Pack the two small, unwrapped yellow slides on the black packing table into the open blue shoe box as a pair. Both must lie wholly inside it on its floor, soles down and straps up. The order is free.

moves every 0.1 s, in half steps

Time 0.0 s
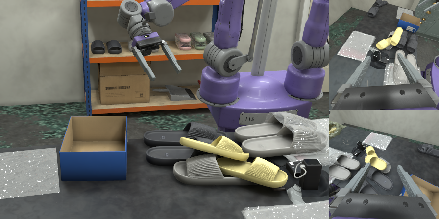C522 R505606569548558435416509446080e563533648 L632599550427564476453480586080e649534662

hold
R502502495496496506500
R507508488493492517500
R515516477485484534500
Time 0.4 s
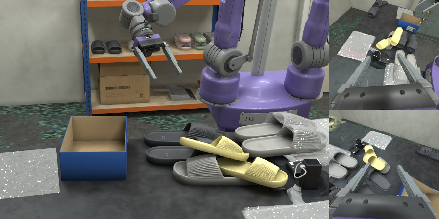C522 R506607567546560434418499442080e564533649 L632599550427564476453480586080e649534662

R524522468479472553500
R532526462475464563500
R540530463475462570500
R542530468477460571500
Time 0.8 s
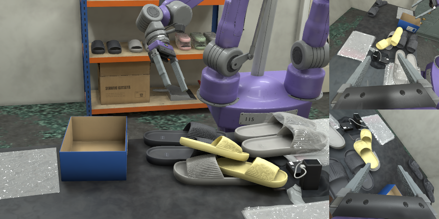C522 R514613559532567433449453428080e571533654 L632599550427564476453480586080e649534662

R547528473480456572500
R548528476484454572500
R551528482487454573500
R552528488491454571500
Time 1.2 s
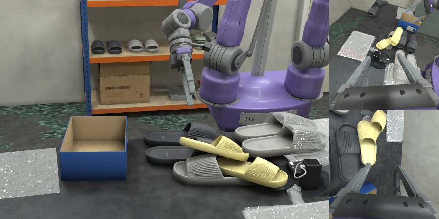C522 R524619554516574434508433427080e576534666 L632599550427564476453480586080e649534662

R552528492495452572500
R553528494497452571500
R555528498501450571500
R555528502505450569500
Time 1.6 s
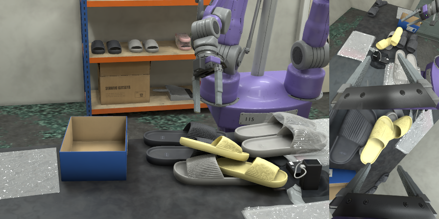C522 R536626553499578437566453441080e574535678 L632599550427564476453480586080e649534662

R553530503509450567500
R550532507511448568500
R549534509516448568500
R547538510518452565500
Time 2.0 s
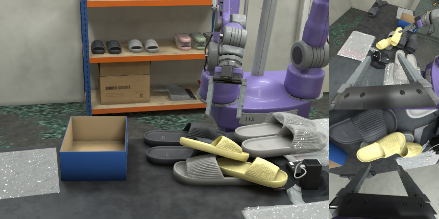C522 R548633555482579441596500472080e563535682 L632599550427564476453480586080e649534662

R543540510519454557500
R535540512517464543500
R529538513511478528500
R521530510507490514500
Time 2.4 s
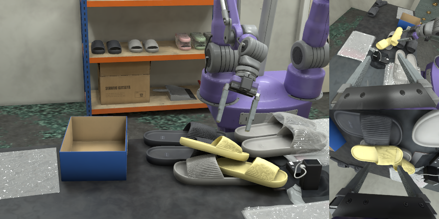C522 R555641557473578444595530496080e557533673 L632599550427564476453480586080e649534662

R512520505
hold
R500504500
hold
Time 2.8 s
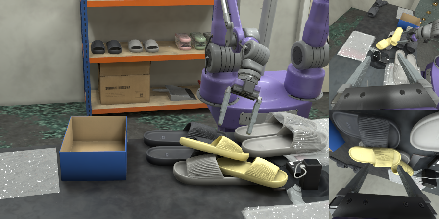C522 R556643557472578444595531496080e557532670 L632599550427564476453480586080e649534662

R500500500
hold
R498504496
R496512491
R494524483500498500500
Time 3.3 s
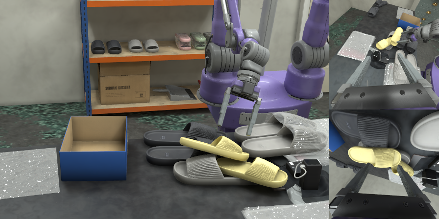C522 R555644557473578444595531496080e557532667 L632599550427564476453480586080e649534662

R491536478
R489538474
R489534474500500500494
R491526482
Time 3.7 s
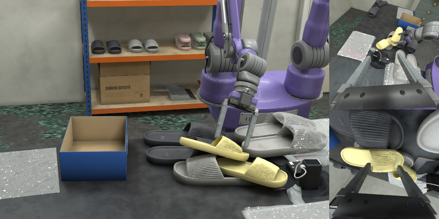C522 R553652551473578444595531497080e560532653 L632599550427564476453480586080e649534662

R495516489
R497508495500500500494
hold
R500500500500500500494
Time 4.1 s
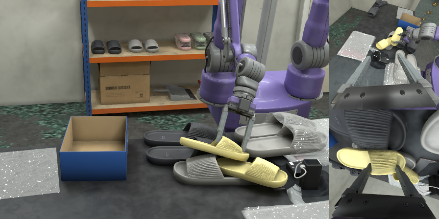C522 R553655550473578444595531497068e561533649 L632599550427564476453480586080e649534662

hold
hold
R500490500
R498476501500502500494
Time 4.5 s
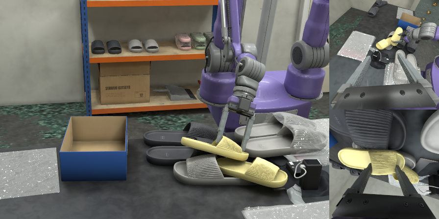C522 R553654550473578444595531497065e561533650 L632599550427564476453480586080e649534662

R494454501
R487436500501506497504
R470424502502512490500
R454420502502520486504
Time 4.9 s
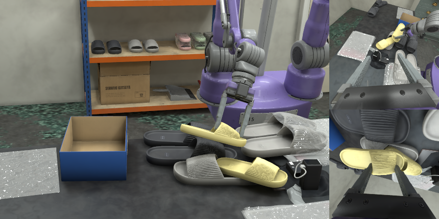C522 R549641550473580447596527493063e560532665 L632599550427564476453480586080e649534662

R439430503503526483500
R426446503504532480504
R419464502503536479500
R416478501501538479504
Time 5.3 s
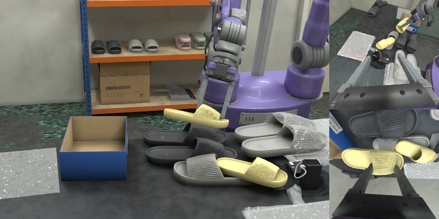C522 R534629551475586455595513471060e565533672 L632599550427564476453480586080e649534662

R414488502499538480500
R412494503497538481504
R411500504497540484500
R410506502496540487504
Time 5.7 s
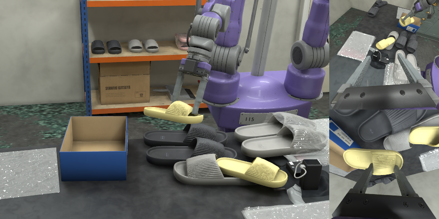C522 R515627551476589461583498445058e568533664 L632599550427564476453480586080e649534662

R410510502496540488500
R411512501496542488504
R412514503499542489500
R415516504503542492500
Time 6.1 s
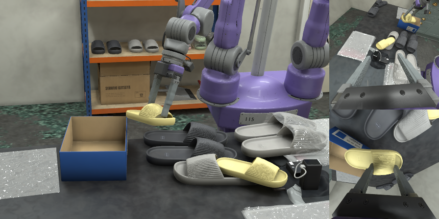C522 R495630552473590467562490422056e564533652 L632599550427564475453480586080e649534662

R419516507507542492504
R423518507511542490500
R426518508515540490500
R430520508518538491504
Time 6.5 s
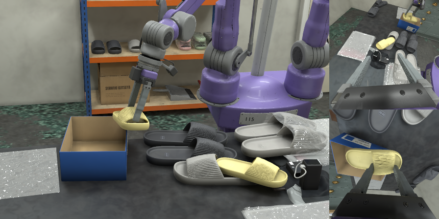C522 R478634553472594483534493406055e555535639 L632599550427564475453480586080e649534662

R434518506519536493500
R440516505517534494500
R452514506513526496504
R462512505510516497500
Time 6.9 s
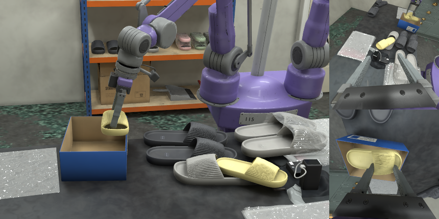C522 R465638555475597501510504401054e544541627 L632599550427564476453480586080e649534662

R475508503506508499500
R485504501504504500500
R493500499502502499504
R498500501500500500500
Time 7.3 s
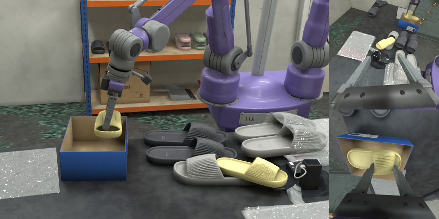C522 R461639555476597506505507400053e541543624 L632599550427564476453480586080e649534662

R500500500
hold
R502500499
R500508500497500499504
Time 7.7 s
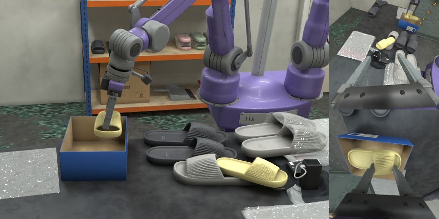C522 R461639555475597506505507400052e541543624 L632599550427564476453480586080e649534662

R500518500
R500534500497498499500
R501550497496498497500
R501560497
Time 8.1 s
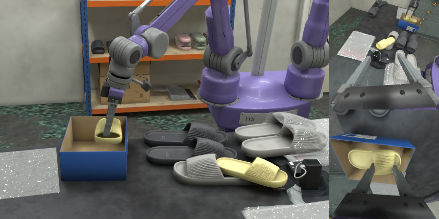C522 R461646555476597503506504400052e539544622 L633599550427564476453480586080e649534662

R502564499
R504564500
R505560502
R505550502
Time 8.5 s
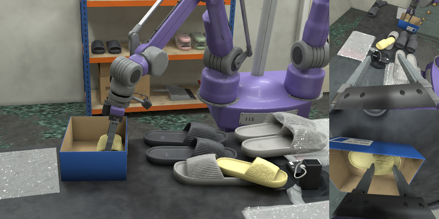C522 R462660555476597502506504400051e536548618 L632599550427564476453480586080e649534662

R503538501
R502524499500500500504
R502514499500500500529
R500508500
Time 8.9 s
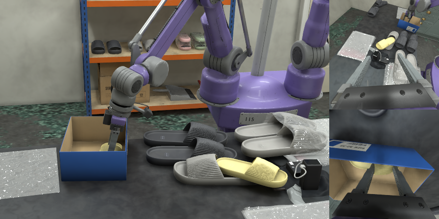C522 R462666555476597502506504400052e534550615 L632599550427564476453480586080e649534662

hold
hold
hold
hold
hold
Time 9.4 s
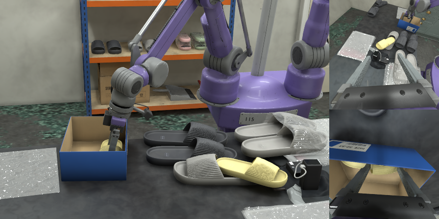C522 R462667555477597502506504400080e534550615 L632599550427564476453480586080e649534662

R502492499
R502478499
R504456500
R506438499
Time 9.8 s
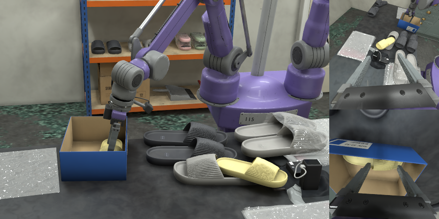C522 R463660555477597503506504400080e536548617 L632599550427564476453480586080e649534662

R514426497
R527422496498498501500
R550432493498490501500
R573448491496484502500
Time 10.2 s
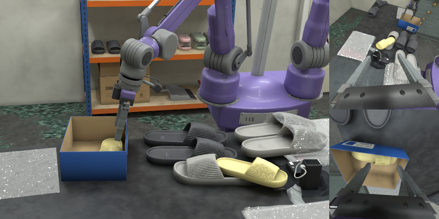C522 R471644553476597500511503401080e543542625 L632599550427564476453480586080e649534662

R590464487495478503500
R598474487495474503500
R600482486495472503500
R602486485493472504500
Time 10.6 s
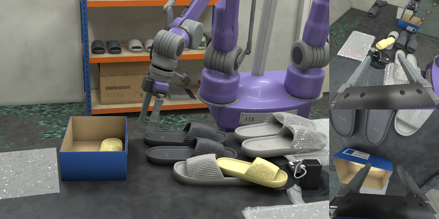C522 R493639550474596491530500405080e554536635 L632599550427564476453480586080e649534662

R602490485494472505500
R602492485494472505500
R602494485494472505500
R603496483494472505500
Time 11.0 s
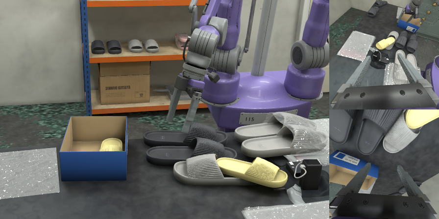C522 R515637547472594481550497413080e561534646 L632599550427564476453480586080e649534662

R603500483495472507500
R604502485495472507500
R603504483495472507500
R601506484495474507500
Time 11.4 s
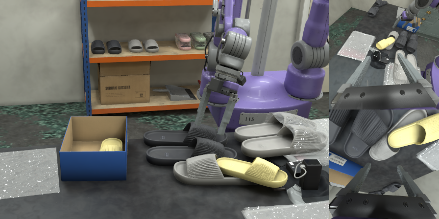C522 R538638543471592472567498426080e562533651 L632599550427564476453480586080e649534662

R602508481495474509500
R602510481495472509500
R601516479495472509500
R599520478494474510500
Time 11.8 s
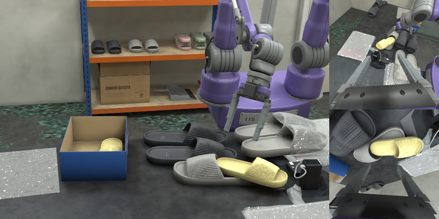C522 R560640539471588463581501441080e561533649 L632599550427564476453480586080e649534662

R591524477495476512500
R582530477496478511500
R564532480497484508500
R544528485499490503500
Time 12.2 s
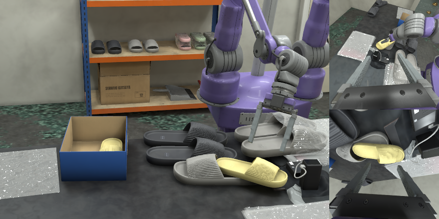C522 R576647534470585456588506452080e564535640 L633599550427564476453480586080e649534662

R524520490500494500500
R511512495
R504506498
hold
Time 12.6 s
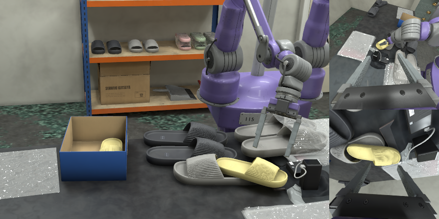C522 R578649533471585455589506454080e566536636 L632599550427564476453480586080e649534662

hold
R497508495
R492518488502500499500
R488530481504500498500
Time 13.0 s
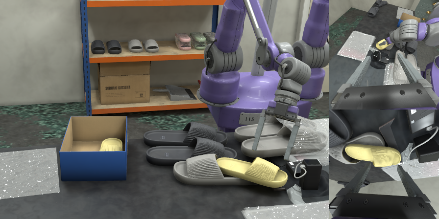C522 R577652532471585456589506454080e566537634 L632599550427564476453480586080e649534662

R487538478504500498500
R488538479
R488534484500500500494
R492524488
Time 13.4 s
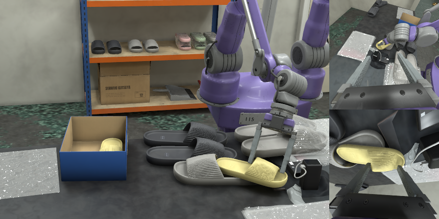C522 R575660528472586457589506454080e568540626 L632599550427564476453480586080e649534662

R495514494
hold
R499502498500500500494
R500500500
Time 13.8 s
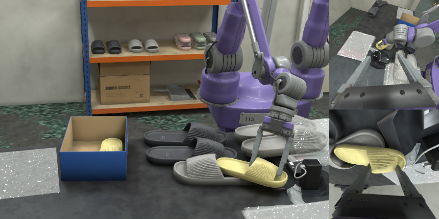C522 R574661527472586457589506454068e569541624 L632599550427564476453480586080e649534662

R500500500500500500494
hold
hold
R500490500
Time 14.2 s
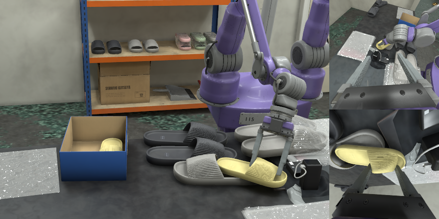C522 R574661527472586457589506454065e569541624 L632599550427564476453480586080e649534662

R498478501500500500494
R492456502502502499500
R481436503502504499504
R461426508502508499500
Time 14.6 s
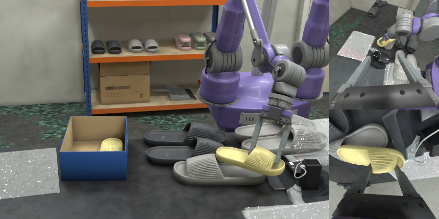C522 R571650527472587459588506452063e566538631 L632599550427564476453480586080e649534662

R444426512502512499504
R425436515501518497500
R412448516501520497504
R404460518501520497500
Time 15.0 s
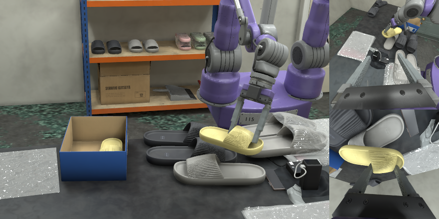C522 R554637531469588464581505441061e562534643 L632599550427564476453480586080e649534662

R400470518501522497504
R398478519501522497500
R398482519501522497504
R395486518500524500500
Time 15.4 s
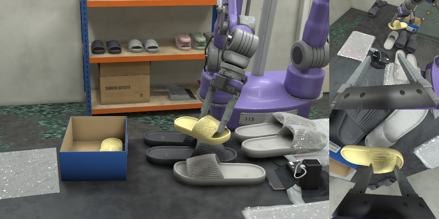C522 R532632535466589470570503429059e561533647 L632599550427564476453480586080e649534662

R396492520500524500504
R396496520500524500500
R396498520500524500500
R394500521500522500504
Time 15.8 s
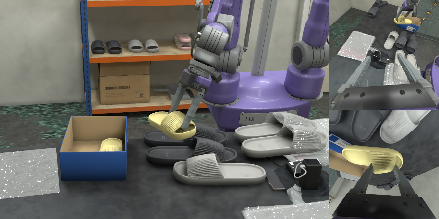C522 R509631539462589476556502417057e561534645 L632599550427564476453480586080e649534662

R394502521500522500500
R396502520501524502500
R396504520502526504504
R396508520502526504500
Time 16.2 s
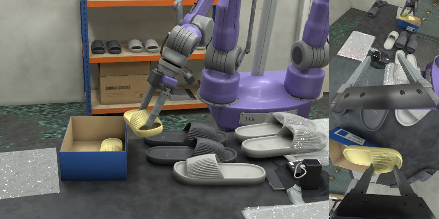C522 R486632544457589484540503409055e557535639 L632599550427564476453480586080e649534662

R394510521502524504500
R394510521502524504504
R397510522503526505500
R397512522503526505500
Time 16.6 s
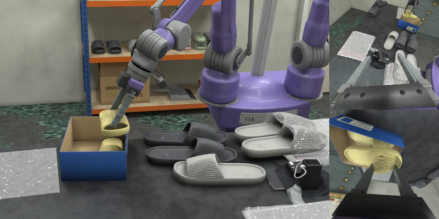C522 R463635549453588494522505403054e550539630 L632599550427564476453480586080e649534662

R401512520503524505504
R410512517503520505500
R425510515503518505500
R444508512502512504500
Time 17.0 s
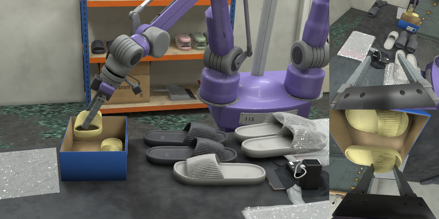C522 R444637552450587503507507401053e540544623 L632599550427564476453480586080e649534662

R461506508501506502504
R476502505
R487500502
R494500501
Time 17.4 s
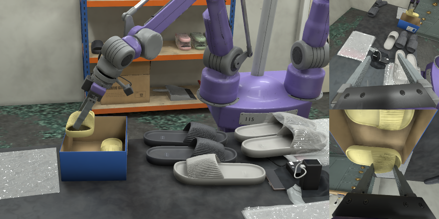C522 R440638553450586504506508400052e537546621 L632599550427564476453480586080e649534662

hold
R500500500500500500504
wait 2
R500508500
R500518500498500501500
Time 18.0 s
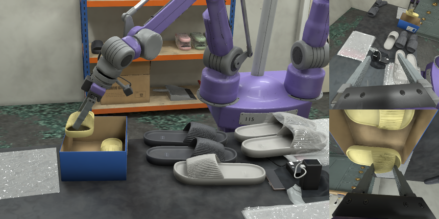C522 R440639553450586504506507400051e536546621 L632599550427564476453480586080e649534662

R500534500
R499550503498500501500
R499562503498500501500
R500566500
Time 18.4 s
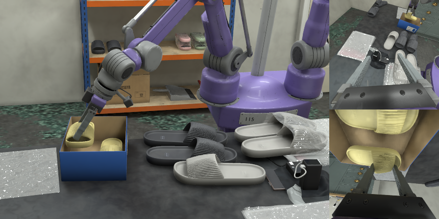C522 R439649554449586502506506400051e534548618 L632599550427564476453480586080e649534662

R502566499
R502562499
R500552500500500500504
R500540500
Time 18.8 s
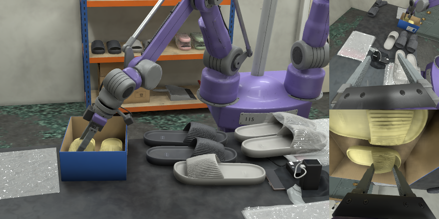C522 R439662554448586502506506400051e530553613 L632599550427564476453480586080e649534662

R500526500
R500516500500500500529
R502508499
hold
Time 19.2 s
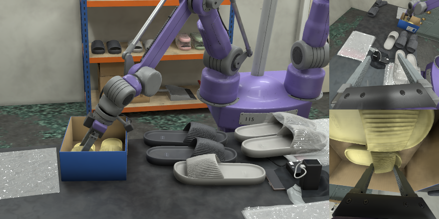C522 R439666553448586502506506400063e529555611 L632599550427564476453480586080e649534662

hold
hold
hold
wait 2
R503492501
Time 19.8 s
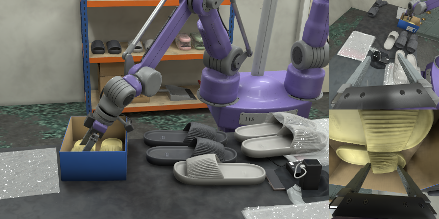C522 R440666553448586502506506400080e529555611 L632599550427564476453480586080e649534662

R504482500
R506462499
R509444500
R511430504
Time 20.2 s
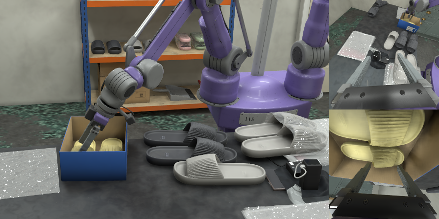C522 R441659553449586502506506400080e532551614 L632599550427564476453480586080e649534662

R512422507497498499500
R520422514493496499500
R532424524490494498500
R537428531488492499500
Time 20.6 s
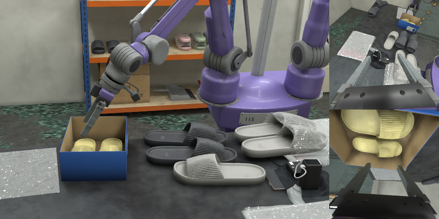C522 R446642557450586497508501400080e541542625 L632599550427564476453480586080e649534662

R538436532487492497500
R530454525490494498500
R520470514
R510486506497500499500
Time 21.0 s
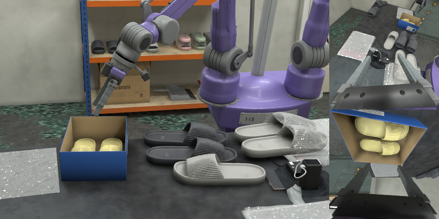C522 R453631562451586489513494401080e550537636 L633599550427564476453480586080e649534662

hold
hold
hold
hold
